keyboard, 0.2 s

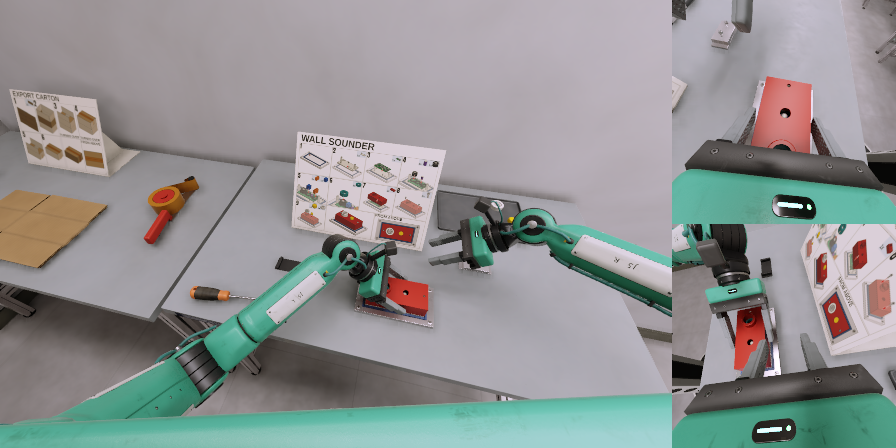R 243 548 389, -75 64 18, 23 0 97, 48. L 165 636 321, 74 65 -16, -22 1 -97, 81. Base. Head -2 49. Camera 684, 0 75 66, 100 0 0

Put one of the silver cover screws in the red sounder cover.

R> d15 f9 w5 k1 e5 l1 x16 L> r17
